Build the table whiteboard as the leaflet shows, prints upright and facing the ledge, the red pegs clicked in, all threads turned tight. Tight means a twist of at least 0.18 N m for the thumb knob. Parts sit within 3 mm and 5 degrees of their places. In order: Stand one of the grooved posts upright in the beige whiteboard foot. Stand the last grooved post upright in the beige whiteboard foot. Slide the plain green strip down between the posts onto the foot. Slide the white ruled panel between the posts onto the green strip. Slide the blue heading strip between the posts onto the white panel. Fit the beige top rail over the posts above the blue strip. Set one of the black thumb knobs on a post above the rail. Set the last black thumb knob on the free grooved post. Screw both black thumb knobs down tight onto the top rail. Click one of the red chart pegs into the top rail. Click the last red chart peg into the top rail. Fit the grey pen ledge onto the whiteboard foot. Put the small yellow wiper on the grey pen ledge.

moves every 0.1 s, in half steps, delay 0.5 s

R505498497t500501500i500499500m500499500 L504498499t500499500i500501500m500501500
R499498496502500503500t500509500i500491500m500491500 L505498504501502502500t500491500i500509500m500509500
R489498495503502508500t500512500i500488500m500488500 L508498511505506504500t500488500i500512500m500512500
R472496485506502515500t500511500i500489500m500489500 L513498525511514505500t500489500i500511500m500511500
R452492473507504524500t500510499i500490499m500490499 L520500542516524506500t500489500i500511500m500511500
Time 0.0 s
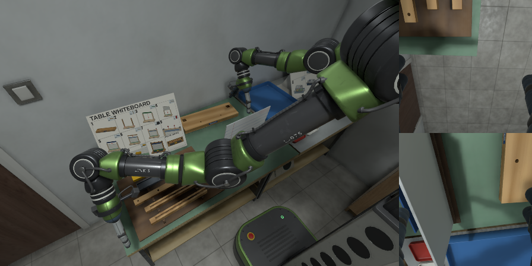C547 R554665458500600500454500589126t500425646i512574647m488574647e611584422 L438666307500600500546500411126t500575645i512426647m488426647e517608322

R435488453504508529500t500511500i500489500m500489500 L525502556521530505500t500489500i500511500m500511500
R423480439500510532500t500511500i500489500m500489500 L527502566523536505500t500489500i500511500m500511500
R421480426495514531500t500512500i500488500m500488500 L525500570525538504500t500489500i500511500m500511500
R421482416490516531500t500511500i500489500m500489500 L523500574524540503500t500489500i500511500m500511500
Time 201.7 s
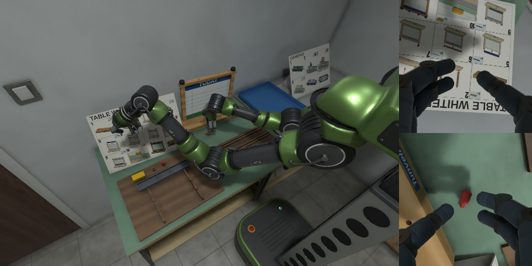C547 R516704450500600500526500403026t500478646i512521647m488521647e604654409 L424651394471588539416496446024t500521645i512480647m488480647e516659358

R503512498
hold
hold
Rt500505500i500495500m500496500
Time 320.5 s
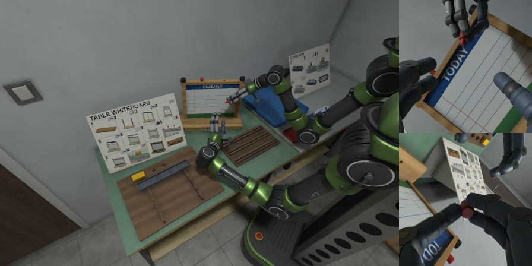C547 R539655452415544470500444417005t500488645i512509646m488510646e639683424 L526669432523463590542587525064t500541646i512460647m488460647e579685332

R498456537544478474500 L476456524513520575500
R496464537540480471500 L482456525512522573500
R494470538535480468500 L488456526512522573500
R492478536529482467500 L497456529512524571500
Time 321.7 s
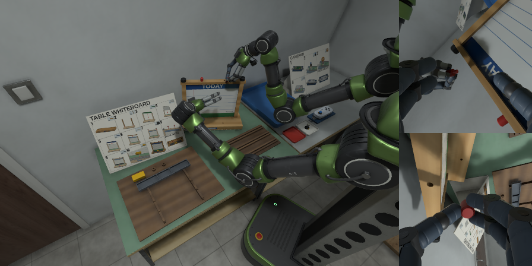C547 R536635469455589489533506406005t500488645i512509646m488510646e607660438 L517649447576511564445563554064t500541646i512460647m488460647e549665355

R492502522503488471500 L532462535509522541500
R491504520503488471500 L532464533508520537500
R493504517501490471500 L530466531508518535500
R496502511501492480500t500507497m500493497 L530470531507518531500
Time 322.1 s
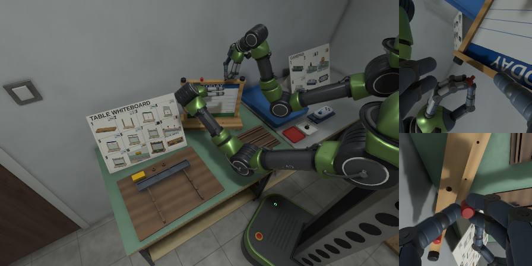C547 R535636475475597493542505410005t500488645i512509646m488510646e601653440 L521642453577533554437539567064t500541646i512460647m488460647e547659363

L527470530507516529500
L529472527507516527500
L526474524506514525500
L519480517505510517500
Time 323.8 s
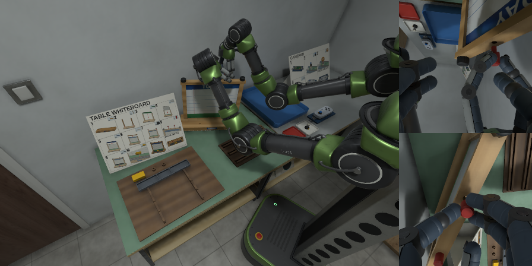C547 R533637480501600495552495415005t500487645i512509646m488510646e594644442 L532630467565565540448500585064t500541646i512460647m488460647e549648378

L520516509
L520516509
L520516509
R502502500t500508497 L518516509
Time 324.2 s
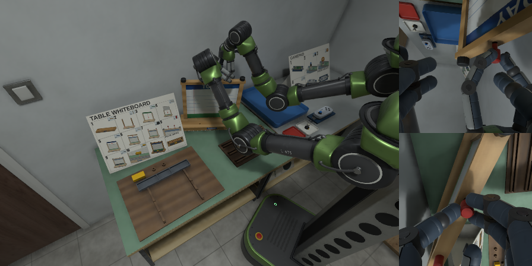C547 R533639480501600497552497415005t500487645i512509646m488510646e595645441 L532630467565564540448500585064t500541646i512460647m488460647e549648378

L517512507
L513510506
hold
hold
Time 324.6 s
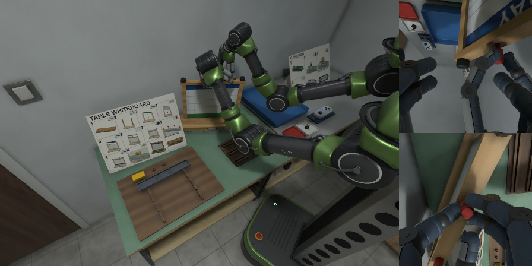C547 R533639480501600498552497415005t500487645i512509646m488509646e595646441 L535633469565565540448500585064t500541646i512460647m488460647e551649379

hold
hold
L502502498
L504504497
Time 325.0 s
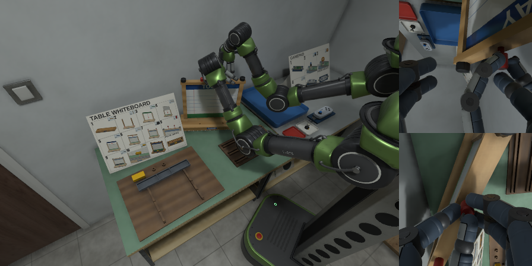C547 R533639480501600498552497415005t500487645i512509646m488509646e595646441 L537635470565565540448500585064t500541646i512460647m488460647e553651379

L504506497
L504508497
L502510498500502500500
L502510498
L502512498
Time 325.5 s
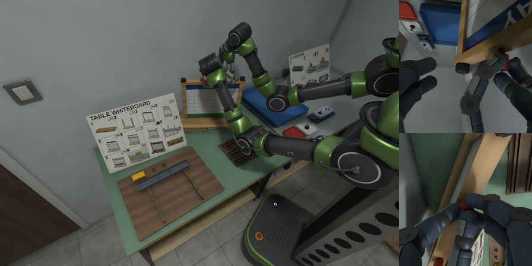C547 R533639480501600498552497415005t500487645i512509646m488509646e595646441 L538636470565564540448500585064t500541646i512460647m488460647e554651379

L502514498
hold
hold
hold
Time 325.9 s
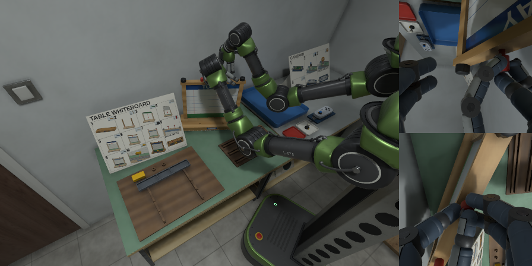C547 R533640480501600497552497415005t500487645i512509646m488509646e596646441 L538636470565564540448499585065t500542645i512460647m488460647e554652378

R500500500 L502512498
L502514498t500498500
L501516496
L501518496
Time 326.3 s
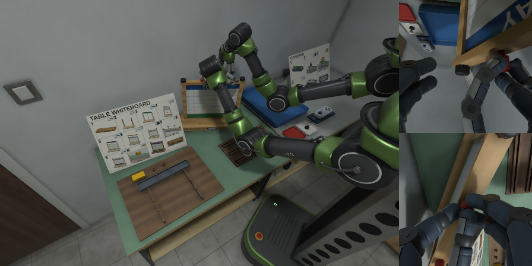C547 R533640480501600497552497415005t500487645i512509646m488509646e596646441 L538637470565564541448498586065t500542645i512460647m488460647e554653378

L503518495
R502500500 L503520495t500497501
L501522496
L501522496t500496501
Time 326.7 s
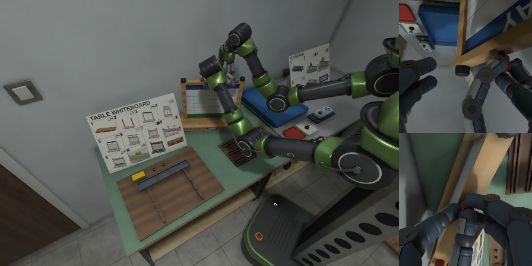C547 R533640480501600497552497415005t500487645i512509646m488509646e596646441 L538637470565564541449497586065t500543645i512460647m488460647e554653377

R500500500
Lt500495501
L502522498
Rt500506498i500497499m500496499 Lt500494500
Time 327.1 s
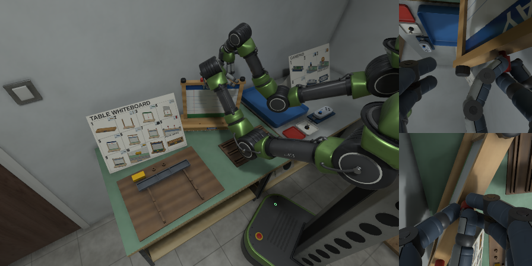C547 R533640480501600497552497415005t500487645i512509646m488509646e596646441 L538637470565564542449496586066t500543645i512460647m488460647e554654377

hold
Lt500494500
Rt500506497i500495498m500494498 Lt500494500
Rt500508497i500494498m500493498 L500522498t500494500
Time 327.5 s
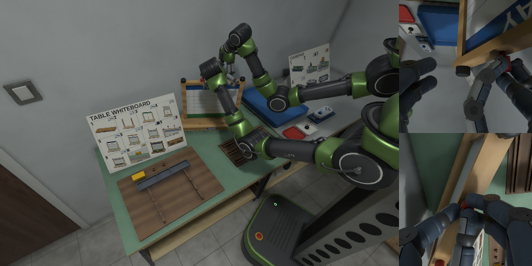C547 R533640480501600497552497415005t500487645i512509646m488509646e596646441 L538637469565564542449495586066t500543646i512460647m488460647e554654377

R500500500i500493497
Lt500494500
R500500498 L497522496t500494500
hold
R500500498
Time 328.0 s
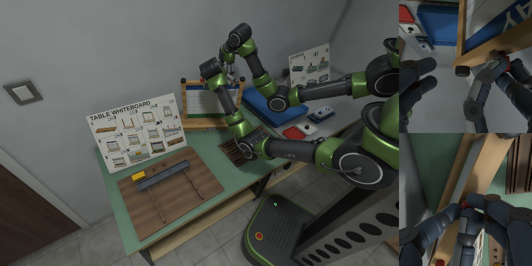C547 R533640480501600497552497415005t500488645i512510647m488510646e596646441 L538637470565563542449495586065t500542645i512460647m488460647e555654377

R500500498
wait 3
L497522496t500496501
R500500498
L497522494
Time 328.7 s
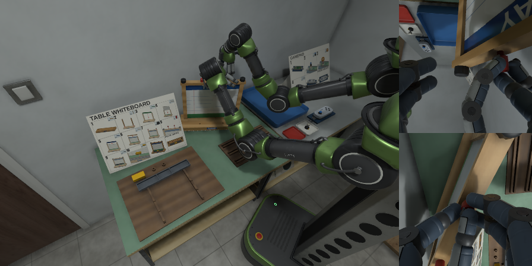C547 R533640480501600497552497415005t500488645i512510647m488510646e596646441 L538637469565563542449495586064t500541645i512460647m488460647e554654376

R499500496
L499522494
L497522494t500497500
R500500498 L497522492t500498500
R499500496
hold
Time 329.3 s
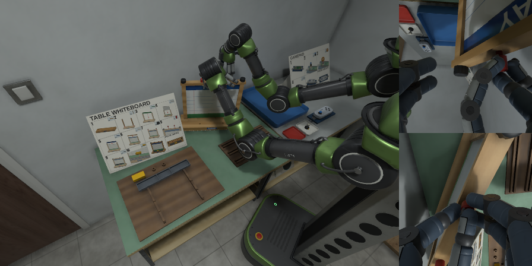C547 R533640479501600497552497415005t500488645i512509646m488510647e596646441 L538637469565563542449495586063t500540646i512460647m488460647e554654376

Lt500498500
hold
Lt500499500
Lt500499501
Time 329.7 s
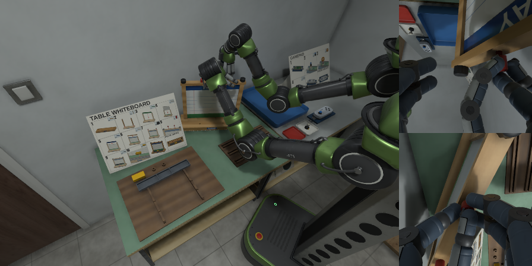C547 R533640479501600497552497415005t500488645i512509646m488510647e595647440 L538637469565563542449495586063t500540646i512460647m488460647e554654376

hold
Lt500499501
L499522494
R502500498 Lt500500501
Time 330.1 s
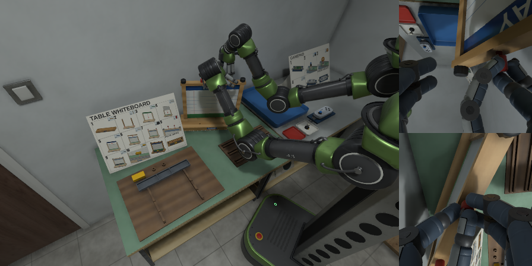C547 R533640479501600497552497415005t500487646i512509646m488510646e595647440 L538637469565563542449495586063t500540645i512460647m488460647e554654376

hold
R501500496 L499524494t500499500
Rt500509496i500495498m500495498
L499526494
R502500498 Lt500499500
L497528496
